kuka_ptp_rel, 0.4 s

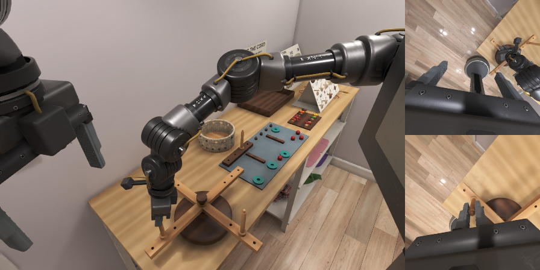R joints 88 -9 -116 55 -58 5 -50, 624 34 991, 18 10 -98, 48 -88 0, 13. L joints 134 14 -131 74 -78 48 139, 587 236 1352, 0 0 -100, 0 -100 0, 110. Torso joints 893. Camera 367 357 1552, 25 -78 -58, -96 -28 -5

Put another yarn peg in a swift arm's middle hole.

R: PTP_REL {A1 -0.83, A2 -0.42, A3 -0.50, A4 -1.20, A5 0.55, A6 0.05, A7 -0.54}
R: GRIP(0.0)
